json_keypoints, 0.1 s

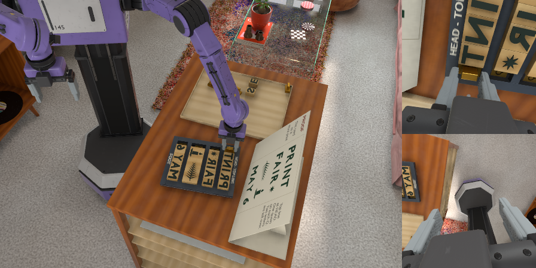R 489 -1 412, 0 0 -100, 0 -100 0, 94. L 446 529 47, 0 0 -100, -27 -96 0, 34. Base. Camera 1227 340 1156, -61 6 -79, 8 100 1
{"right": {"points": [488.6, -1.2, 532.5, 488.8, 55.9, 412.5, 488.7, -58.1, 412.5]}, "left": {"points": [445.9, 529.0, 166.9, 438.9, 502.6, 46.9, 453.3, 555.0, 46.9]}, "base": [0.0, 0.0, 0.000]}

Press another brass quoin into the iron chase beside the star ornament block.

{"right": {"points": [489.3, -0.8, 532.0, 489.4, 56.2, 412.0, 489.2, -57.8, 411.9]}, "left": {"points": [446.5, 529.1, 167.7, 438.3, 499.9, 47.7, 454.3, 558.0, 47.7]}, "base": [0.0, -0.1, 0.000]}
